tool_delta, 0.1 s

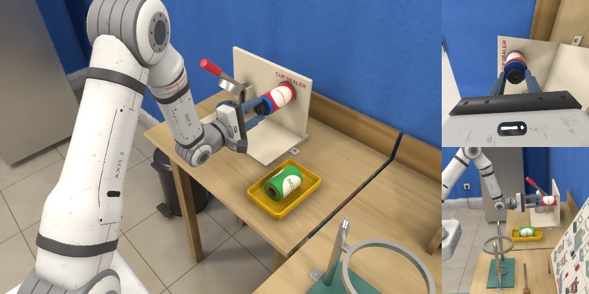R 68 548 757, 75 0 66, 13 98 -15, 41. Base. Camera 697, -4 67 74, 100 6 0

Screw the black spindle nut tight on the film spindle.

R500500500500500442500
